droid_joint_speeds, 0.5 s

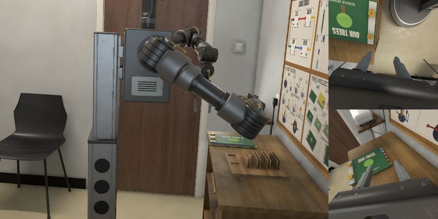R joints 57 20 -78 102 -28 -30 -109, 542 85 132, 40 75 -53, 88 -48 0, 60. L joints 106 52 -121 137 -70 -6 -113, 367 328 146, 0 0 -100, -97 25 0, 61. Torso joints 771. Base. Camera -36 -1546 544, 11 97 -21, 99 -10 5

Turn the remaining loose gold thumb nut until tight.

done
